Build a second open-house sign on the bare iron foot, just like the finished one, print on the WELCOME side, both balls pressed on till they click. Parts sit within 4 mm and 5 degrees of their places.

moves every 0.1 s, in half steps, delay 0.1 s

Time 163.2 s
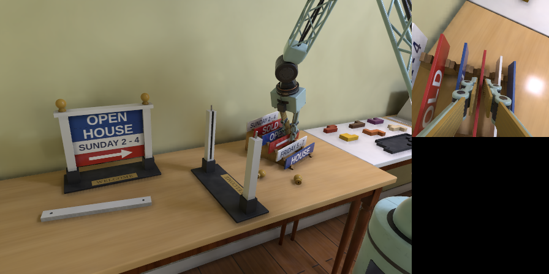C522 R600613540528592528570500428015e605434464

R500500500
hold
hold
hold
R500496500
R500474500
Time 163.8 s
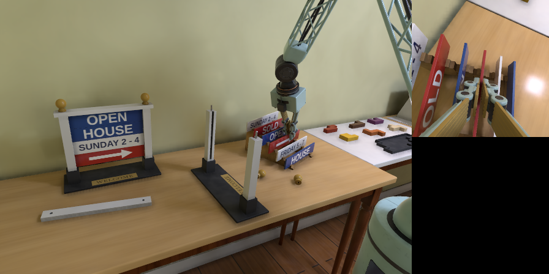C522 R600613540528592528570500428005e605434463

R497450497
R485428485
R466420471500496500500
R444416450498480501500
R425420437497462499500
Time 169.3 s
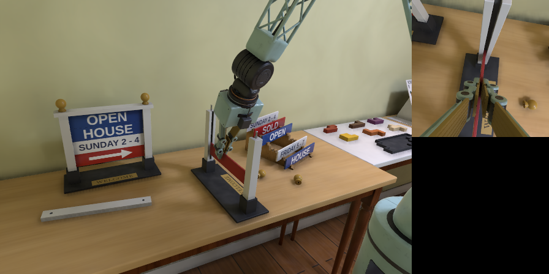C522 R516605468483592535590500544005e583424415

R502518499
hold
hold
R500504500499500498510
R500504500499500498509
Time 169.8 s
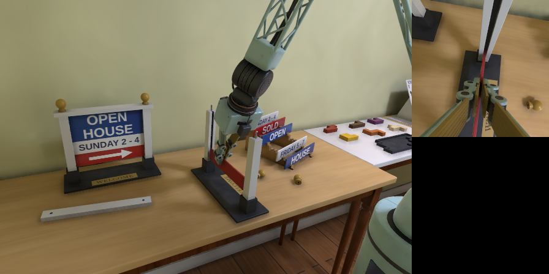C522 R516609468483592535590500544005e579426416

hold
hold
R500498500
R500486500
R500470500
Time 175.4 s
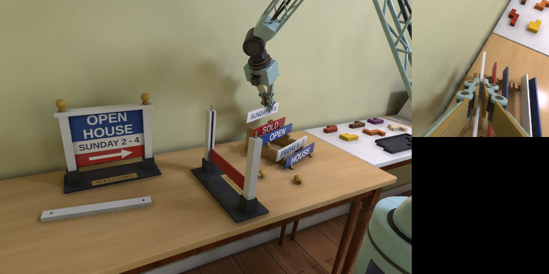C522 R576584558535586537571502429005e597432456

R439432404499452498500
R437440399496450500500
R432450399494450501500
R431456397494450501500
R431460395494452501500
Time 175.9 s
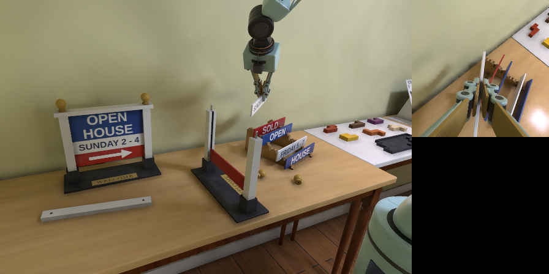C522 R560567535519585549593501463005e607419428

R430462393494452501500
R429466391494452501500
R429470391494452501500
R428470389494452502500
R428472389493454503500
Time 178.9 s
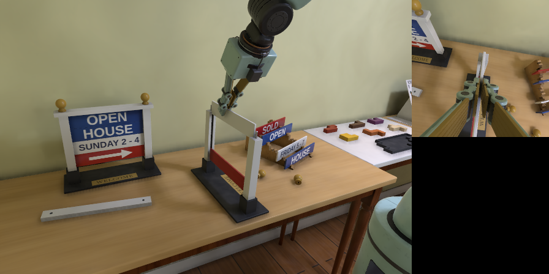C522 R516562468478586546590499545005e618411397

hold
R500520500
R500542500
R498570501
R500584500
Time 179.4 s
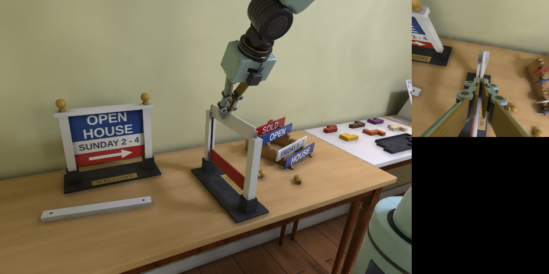C522 R516568468478586546590499544005e612413400

R500594500
R502594499
R502584499
R501572497
R501550497
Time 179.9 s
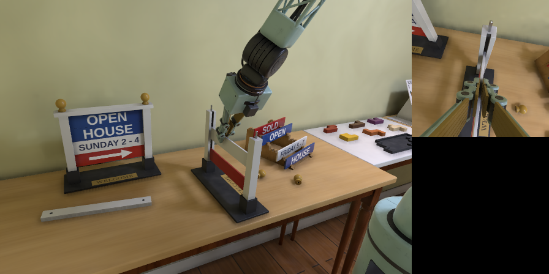C522 R516589468478586547590499544005e596418406

R500534500
R500516500
hold
hold
hold
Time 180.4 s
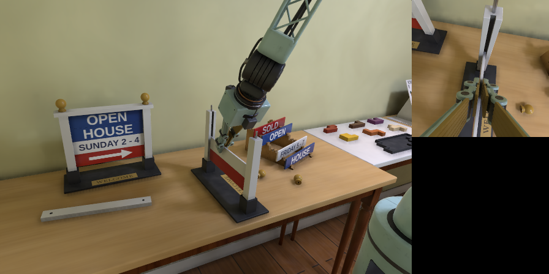C522 R516597467478586546590499545005e588421408

R500502500500500500510
R500502500500500500509
hold
hold
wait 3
R501486502
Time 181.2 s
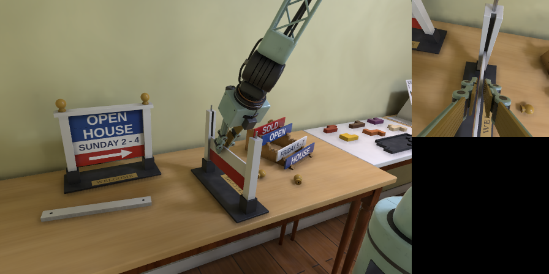C522 R516597467478586546590499545015e588421408

R501468502
R503456501500504500500
R506456504501506502500
R527466517502516504500
R556478533502528506500
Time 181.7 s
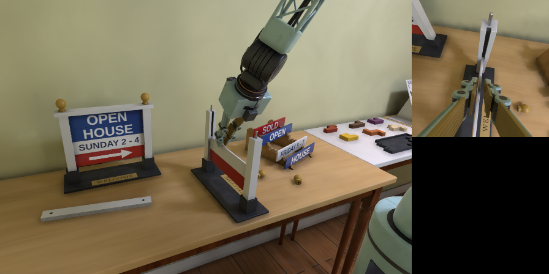C522 R517590468478586547590500543015e595418406

R584494549504540505500
R605504561505544502500
R614508568504546500500
R620514570504546498500
R619516568505546496500
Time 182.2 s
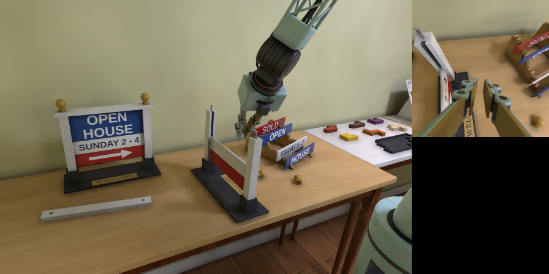C522 R538588480490584553599504512015e602416408

R619518568507546495500
R616518567507546495500
R617520569507546495500
R617520569508546492500
R616522567508546492500
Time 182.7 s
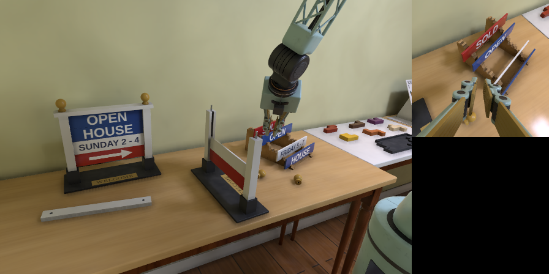C522 R568592498512583555596503474015e603418419

R616522567508546494500
R616524567508546494500
R611526565508542492500
R607528561505536491500
R589528549504526494500
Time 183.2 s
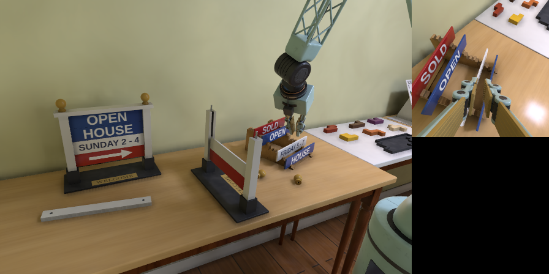C522 R601599516536580547578502437015e602424441

R567530539502518495500
R540532522500510496500
R516536513500504496500
R503526503
hold
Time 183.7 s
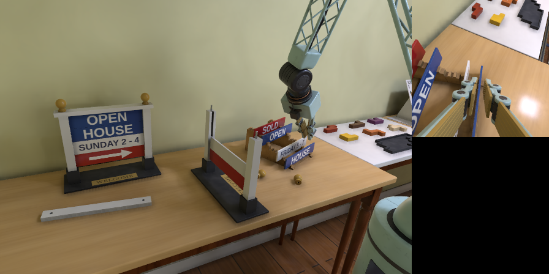C522 R613606523543580542570500428015e601429452

R501502497
hold
hold
R500518500
R500540500500502500500
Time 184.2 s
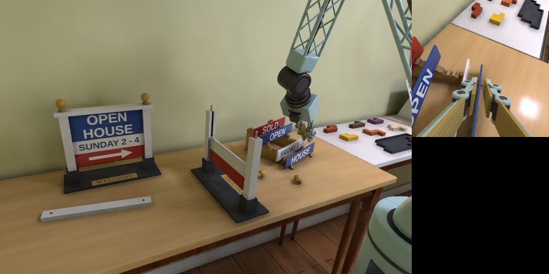C522 R613608523544579543570500428015e600430453

R500558500
R500560500
R500552500
R498540501
R499522498
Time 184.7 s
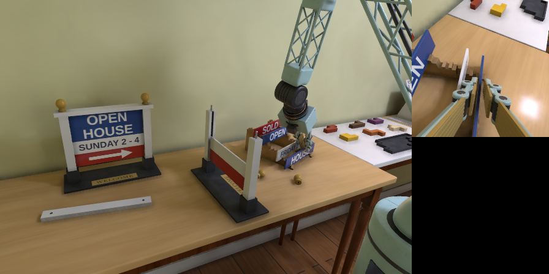C522 R613621523545579542569500428015e591439464

hold
hold
hold
R501500502500500500485
hold
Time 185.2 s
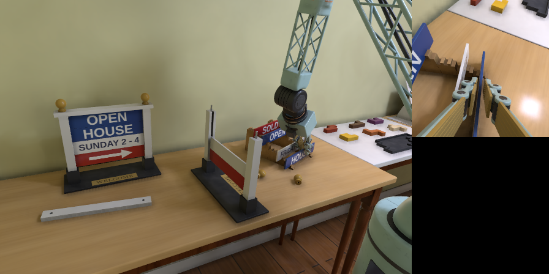C522 R613623523544579543569500428015e590441466

hold
hold
hold
hold
hold
R500484500
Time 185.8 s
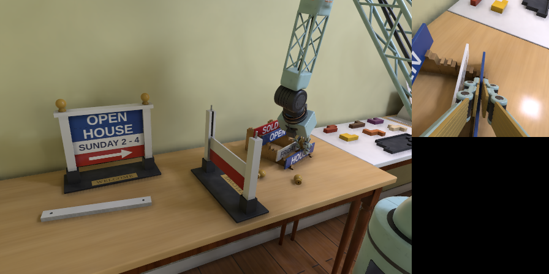C522 R613623523545579543569500428005e590441467

R499460498
R490434491
R473418483
R451412471499488498500
R431414460499472498500
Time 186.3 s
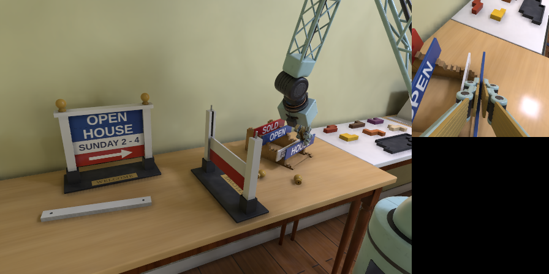C522 R608607520543579544571500430005e597430450

R418420451500460500500
R412424447498454501500
R409428446498454501500
R406432445496454502500
R404436444496454502500
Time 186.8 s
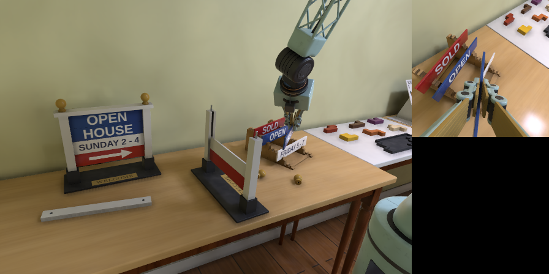C522 R585587506524578557592499462005e607417421

R404438444496454502500
R403440442496454502500
R402440440496456502500
R400442441497456503500
R398442442495456504500
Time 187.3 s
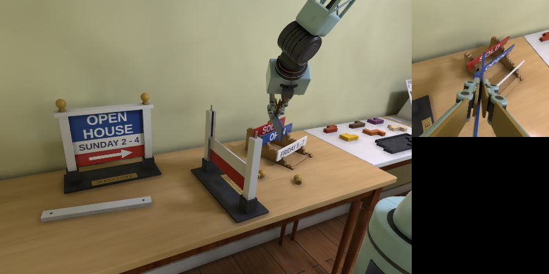C522 R560571491502579561600498499005e621411402

R398444440495456504500
R398444440494456502500
R398446440496456502500
R398446442497458503500
R403452442497466503500
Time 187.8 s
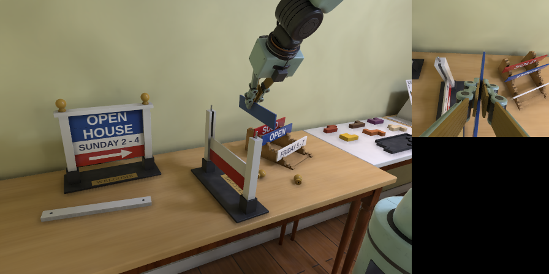C522 R535556476481580557594498535005e631409393

R410458448497478503500
R424472456497488503500
R442484466
R463504479
R483524492
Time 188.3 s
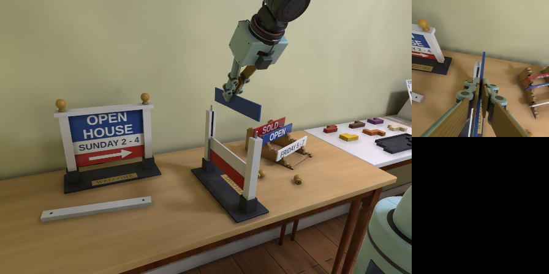C522 R518550466475581554590499544005e629409392

R496526500
hold
R502502499
hold
hold
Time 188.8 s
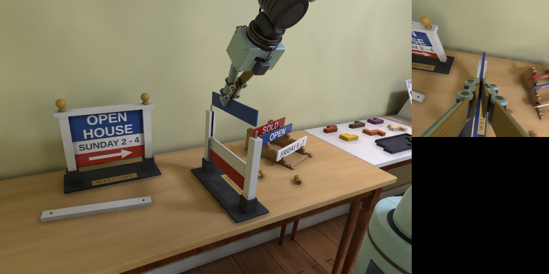C522 R517553465473580553590500545005e626410393

R500510500
R501522502
R501528502502502499500
R502524499
R499518498
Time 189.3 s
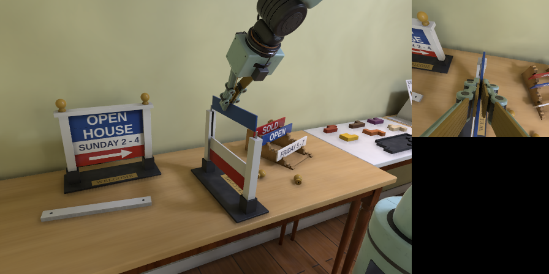C522 R517558465474580554590500544005e622410394

R500514500
R500512500
R499510503
R500510500503500501500
R500512500503500503500
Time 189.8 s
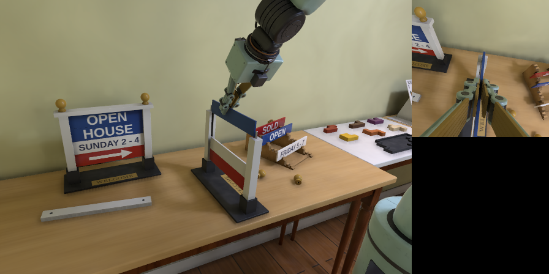C522 R517561466474580554590499544005e620411395

R499510498
R500504500
hold
R500498500500500500500
R500500500
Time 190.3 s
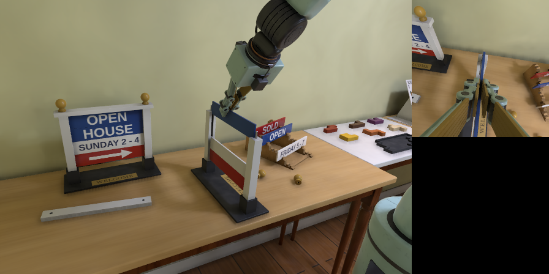C522 R517563465473579555590500544005e619411395

hold
hold
R500514500
R500532500
R498556501
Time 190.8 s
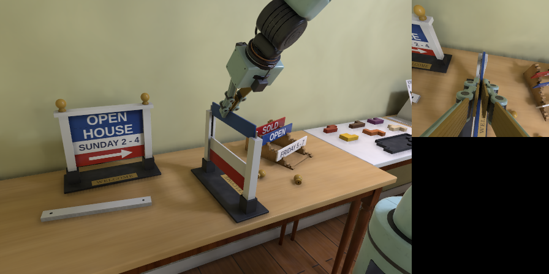C522 R517566466473579555590500544005e616412396

R500572500
R500576500
R501568497
R501550497
R500538500
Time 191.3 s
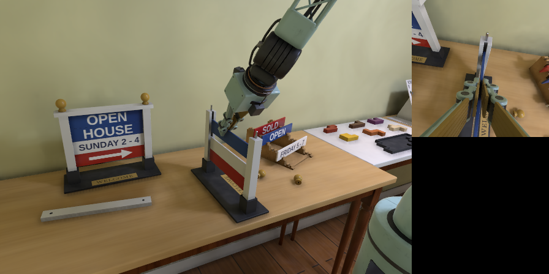C522 R517583465473578556590500544005e600416400

R502520499
R500508500
hold
hold
R500502500500500500510
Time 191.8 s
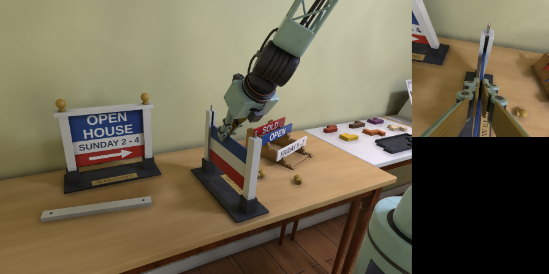C522 R517585465473579556590500544005e597417401

R500502500500500500509
hold
hold
hold
R500484500
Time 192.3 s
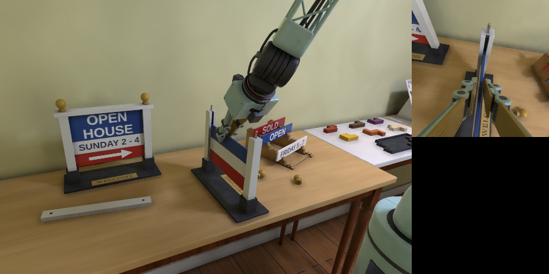C522 R517585465473579556590500544015e597417401

R501464502
R503452503500504500500
R506456508501508502500
R522468525502518504500
R545480548502530504500
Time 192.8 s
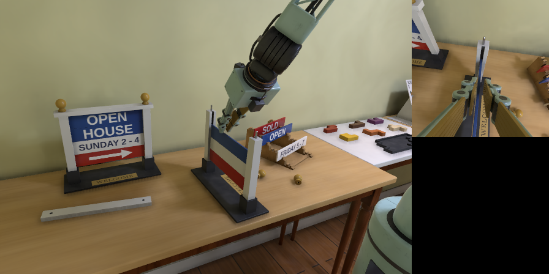C522 R518576467474578557591501540015e605414399

R564492573503540503500
R577500587503546501500
R584506594502548499500
R587510595503548497500
R587514595505548496500
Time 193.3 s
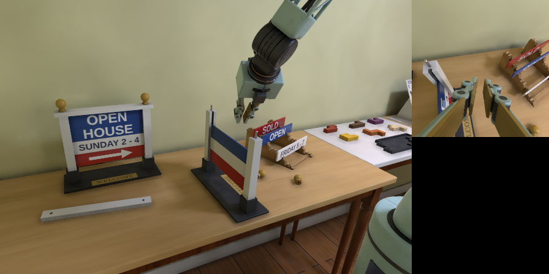C522 R539576489497578562600503502015e605415406

R587514595505548496500
R587514595503546497500
R587516595503546497500
R587516595505546496500
R587518595506546498500
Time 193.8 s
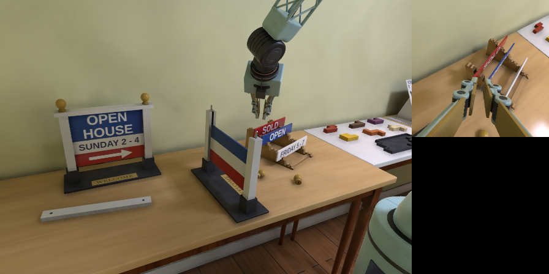C522 R558579511520578559594502466015e601418418

R588518593506546498500
R586520593506544498500
R580524590505538496500
R577524582505530496500
R562526567505520496500
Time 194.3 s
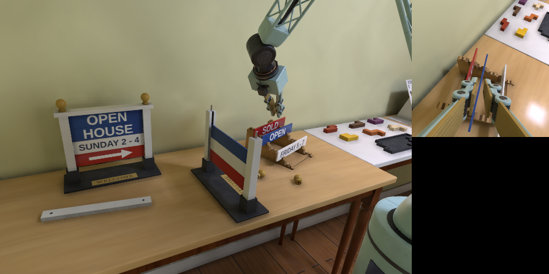C522 R582585536542578547574501433015e596427442

R546528550503514497500
R525532528
R510534513
R503524503
R500512500
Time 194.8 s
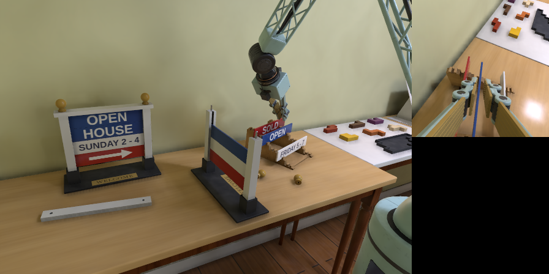C522 R588593543546577545570500428015e593432452

hold
hold
R501522502
R501546502
R501562502
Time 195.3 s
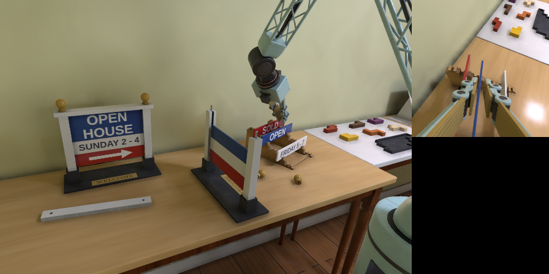C522 R588595543545577545570501428015e593432452

R500558500
R500548500500500500500
R500536500
R499518498
hold
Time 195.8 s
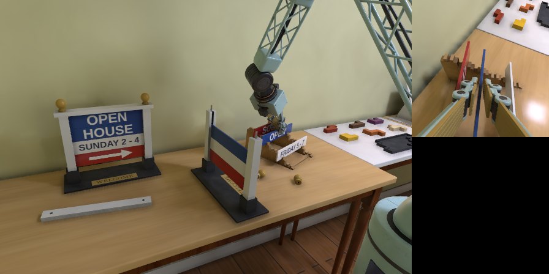C522 R588608543546576545570500428015e585440461

R500500500
hold
hold
hold
R500500500500500500485
hold
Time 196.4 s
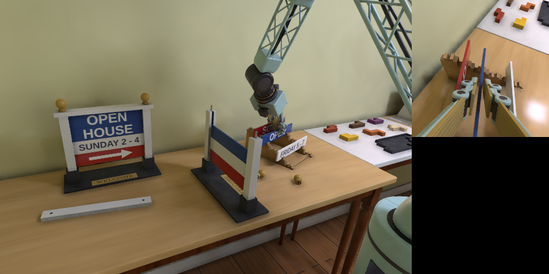C522 R588608543546577545570501428015e586440461

hold
hold
hold
hold
R500486500
R500462500
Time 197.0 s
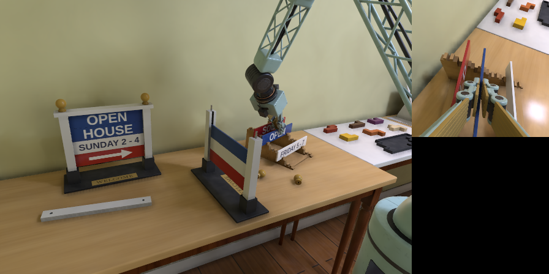C522 R588608543546577545570500428005e586440461

R494440492
R482428477
R465422459500490500500
R447420438499472498500
R434426422499456498500
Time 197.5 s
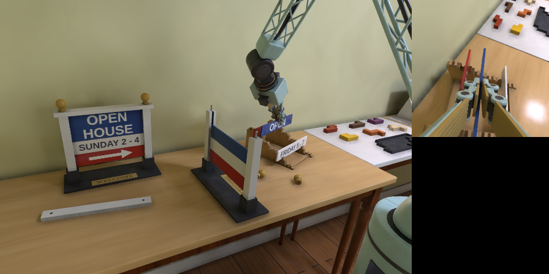C522 R585594539544577546572501430005e592431449

R426432414499448498500
R426440414498448501500
R425444413494450502500
R424446411494450501500
R422446410494452501500
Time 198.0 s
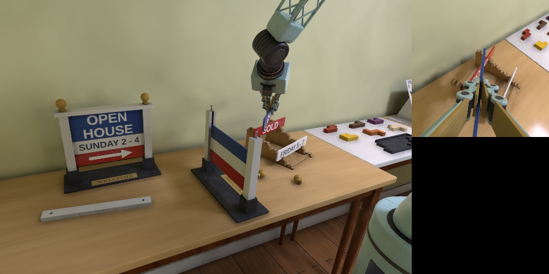C522 R564575515519576562596500471005e607416416

R419448409496452502500
R419450409494452502500
R420452406494452502500
R421454408494452502500
R418456407496452502500
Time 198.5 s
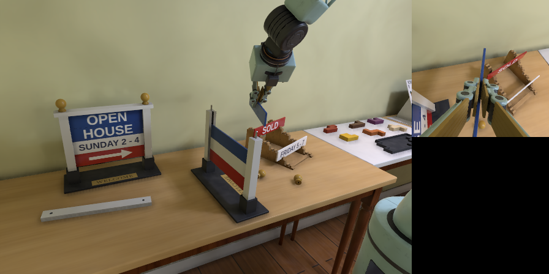C522 R546562494496577564600499508005e620411401

R418456407496452502500
R420460410494460501500
R427462416494472502500
R436476427494484502500
R449488443496492502500
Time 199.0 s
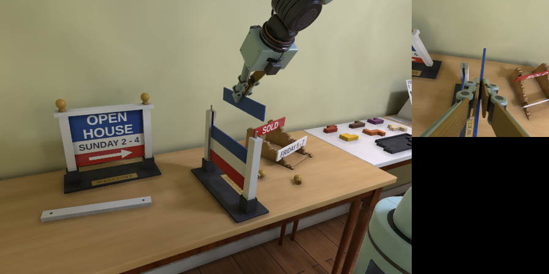C522 R524550468474578558591499542005e632409391

R467506464
R485524485
R495526498
R498516501
hold
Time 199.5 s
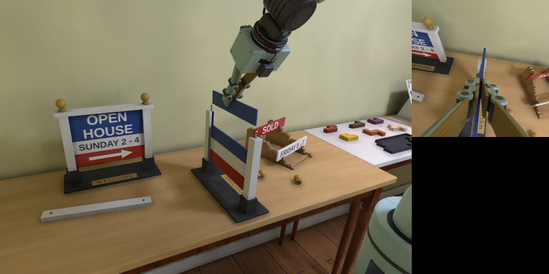C522 R519553462473578556590500544005e628410392

R502500499
hold
hold
R500514500
R500526500
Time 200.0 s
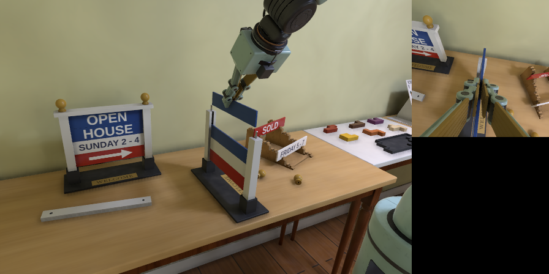C522 R519553462473578556590500544005e628410392

R500530500
R500522500
R500516500
R500514500
R500510500501500502500
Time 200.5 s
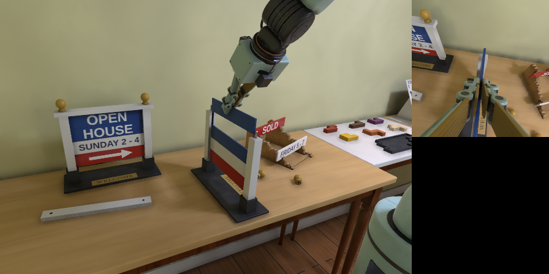C522 R519560462473578556590500544005e623410393

R499510503
R501510502503500501500
R500510500504500500500
R499508498
R500504500501500502500
